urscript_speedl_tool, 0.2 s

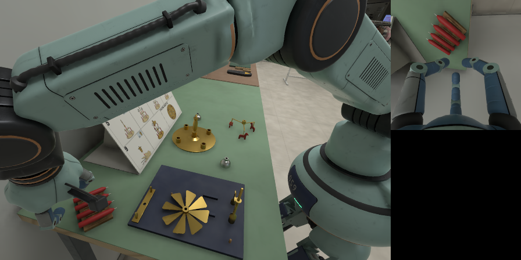R -237 331 226, -25 92 31, -73 3 -68, 29, tips 0 -23 147, 19 11 146, -19 11 146. Base. Camera 423, 4 55 84, 100 -8 0

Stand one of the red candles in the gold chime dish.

speedl(in_tool([0.021, 0.010, 0.040, 0.09, -0.11, -1.22]), a=5)
rq_move(202)
set_thumb([0.000, 0.000, 0.000])
set_index([0.000, 0.000, 0.000])
set_middle([0.000, 0.000, 0.000])
set_base([0.000, 0.000, 0.00])
